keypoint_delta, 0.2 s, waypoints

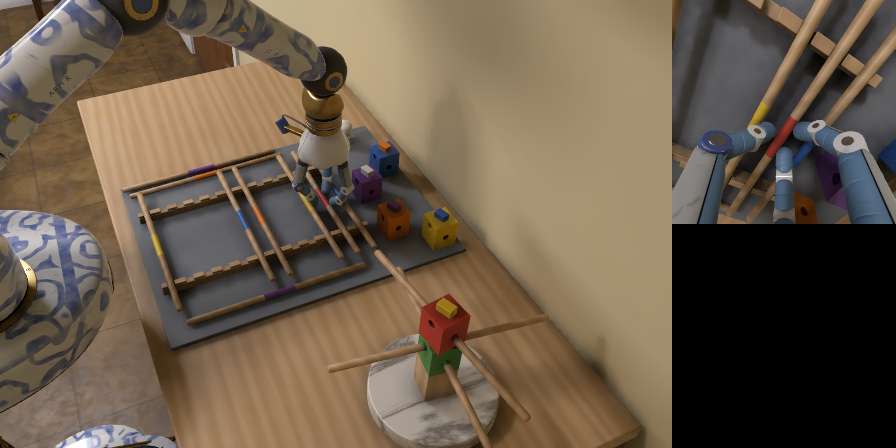R -22 773 899, 0 100 0, 91 0 41, 23, tips 0 -19 147, 17 10 147, -17 10 146. Base. Camera 807, 0 68 73, 100 0 0

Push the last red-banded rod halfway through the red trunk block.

R500500500506500502494500497t500503501i497498500m502498501 B500500500
